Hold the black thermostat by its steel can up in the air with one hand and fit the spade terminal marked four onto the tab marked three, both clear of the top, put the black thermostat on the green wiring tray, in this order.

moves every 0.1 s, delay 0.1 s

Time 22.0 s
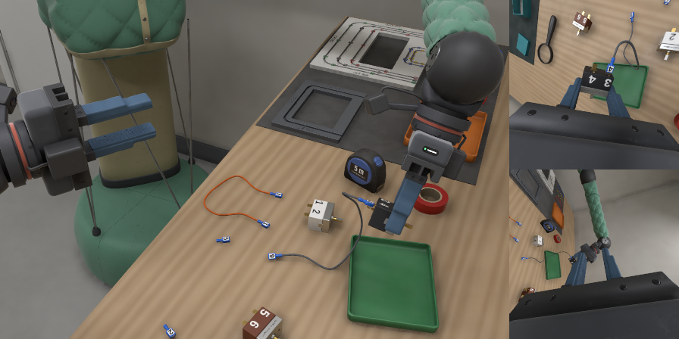C539 R472584381587501549501400499030e334624435 L548627378470589466529542586044e582578524

L511526505514492489500
R499498501 L510527505515493489500
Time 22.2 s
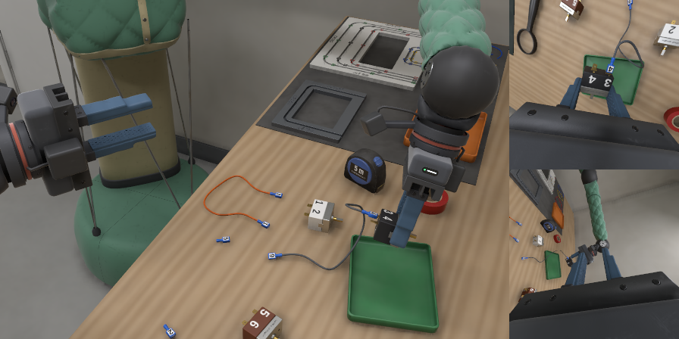C539 R472584381587501549501400499030e334624435 L551633378478594474527532591044e580575521

L510528505515493489500
L509528505514493490500
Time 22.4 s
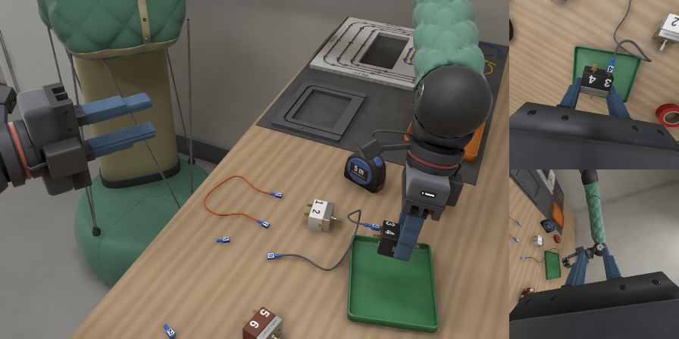C539 R472584381587501549501400499030e334624435 L553639379487598484524519595044e576575516

L508529505512493491500
L506528504509495494500e476514474
